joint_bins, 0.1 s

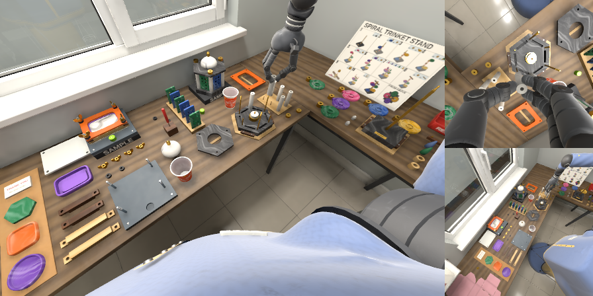R joints 127 52 -125 111 -74 21 68, 712 -356 229, 1 8 -100, 21 97 8, 7, tips 0 -14 175, 15 14 177, -15 16 177. Torso joints 605. Base. Camera 126 -21 648, 55 -10 -83, -19 -98 0

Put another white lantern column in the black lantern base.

128 128 128 128 128 128 128 0 128 128 128 128 128 128 128 128 128 128 128 128 128
